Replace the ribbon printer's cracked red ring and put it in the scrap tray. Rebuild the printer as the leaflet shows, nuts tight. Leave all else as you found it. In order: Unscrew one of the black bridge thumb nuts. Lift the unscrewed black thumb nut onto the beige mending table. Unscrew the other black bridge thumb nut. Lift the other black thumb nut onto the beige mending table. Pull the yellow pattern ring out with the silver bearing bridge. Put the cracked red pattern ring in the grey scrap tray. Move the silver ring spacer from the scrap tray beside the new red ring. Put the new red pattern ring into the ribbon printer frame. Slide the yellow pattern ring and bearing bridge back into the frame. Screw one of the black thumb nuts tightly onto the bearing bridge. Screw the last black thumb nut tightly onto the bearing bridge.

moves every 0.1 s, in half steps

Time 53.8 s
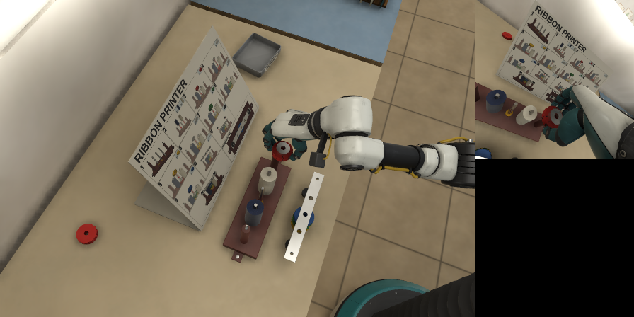C560 R541696372500600500414500551041t516519624i521575626m503576626r488569622l472571609e636678354

R542504564500540500500
R540516565502540499500
R540526565502540499500
R542532564500540500500
R542532564500540500500
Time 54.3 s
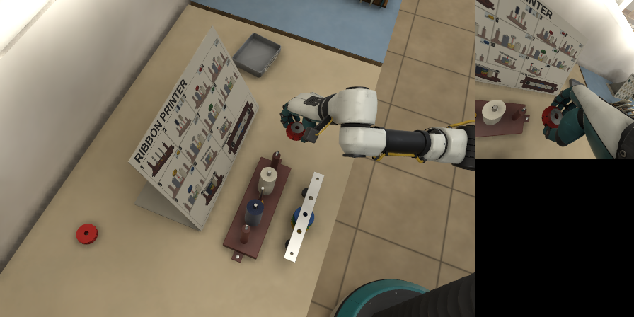C560 R550700388500600500435500576041t516519624i521575626m503576626r488569622l472571609e644675363

R540532565502540499500
R540532565502540499500
R540532565500540500500
R542534564500540500500
R542532564500540500500t500526493m501489497
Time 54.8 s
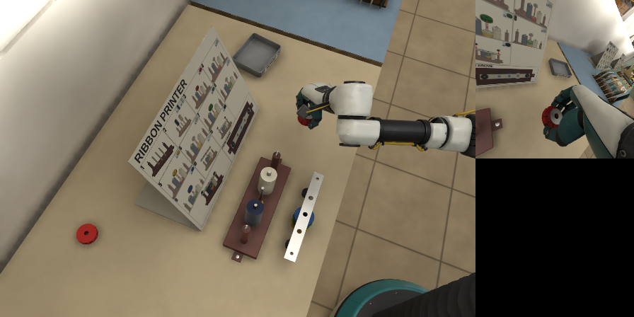C560 R561711407500600499469500595041t516519624i521575626m503576626r488569622l472571609e648673369

R542532564502540499500
R539530564502538499500
R538530559502536499500
R533526550500532500500
R528522544501528502500
